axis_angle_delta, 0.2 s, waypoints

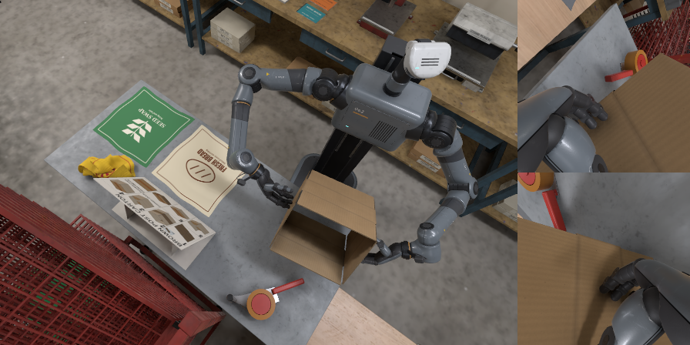R 497 -164 248, -2 99 15, 13 16 -98, 80, tips 17 -1 124, 28 94 125, 6 96 125, -17 95 121. L 521 151 202, -7 -100 0, -63 5 77, 80, tips 16 2 123, 28 -95 124, 6 -95 125, -17 -95 121. Base. Camera 921 -151 1299, -40 -13 -91, -45 89 7

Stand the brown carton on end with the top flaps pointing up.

right position: -1.2 0.7 0.3; rotation: 0.16 -0.83 -0.54 4.6; gripper: 7.9; thumb: 0.0 0.0 0.0; index: 0.0 -0.1 0.0; middle: 0.0 0.0 0.0; ring: 0.0 0.0 0.0
left position: 0.6 -0.2 0.3; rotation: -0.08 -0.89 -0.45 5.5; gripper: 7.9; thumb: 0.0 -0.2 0.0; index: 0.0 0.0 0.0; middle: 0.0 0.1 0.0; ring: 0.0 0.0 0.0
base: 0.0 0.0 0.0
